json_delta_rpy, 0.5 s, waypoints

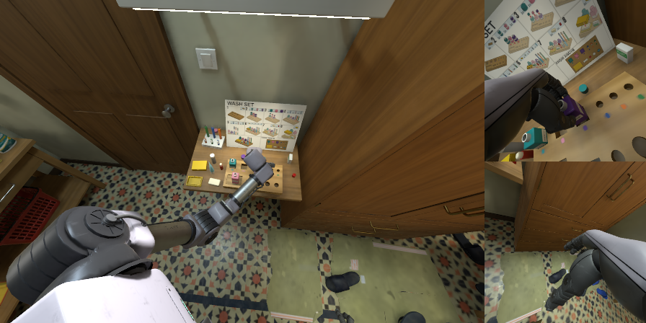R 270 -330 83, 0 0 -100, 100 0 0, 96, tips 15 -12 123, 26 105 124, 5 106 125, -16 106 122, -40 102 103. L 569 303 99, 0 0 -100, -79 -62 0, 31, tips 15 -23 124, 22 -69 125, 5 -69 126, -12 -43 56, -28 -41 51. Base. Head 45 60. Camera 207 47 856, 35 36 -87, 71 -70 0

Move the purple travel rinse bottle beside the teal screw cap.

{"right": {"position": {"x": 0.0, "y": 0.1, "z": 0.0}, "thumb": {"thumb_x": 0.0, "thumb_y": 0.1, "thumb_z": 0.0}, "index": {"index_x": 0.0, "index_y": -0.1, "index_z": 0.0}, "ring": {"ring_x": 0.0, "ring_y": -0.1, "ring_z": 0.0}}, "left": {"position": {"x": -0.7, "y": 0.7, "z": -12.8}, "rotation": {"roll": -0.3, "pitch": -0.3, "yaw": -0.5}, "grip": 0.17, "thumb": {"thumb_x": 0.8, "thumb_y": -15.3, "thumb_z": -3.7}, "index": {"index_x": -0.9, "index_y": 7.5, "index_z": -2.2}, "middle": {"middle_x": 0.0, "middle_y": 8.6, "middle_z": -3.3}, "ring": {"ring_x": 0.1, "ring_y": 0.0, "ring_z": -0.1}, "little": {"little_x": 0.4, "little_y": 0.7, "little_z": -0.4}}, "base": {"forward": 0.1, "left": -0.2, "turn_left": 0.0}}
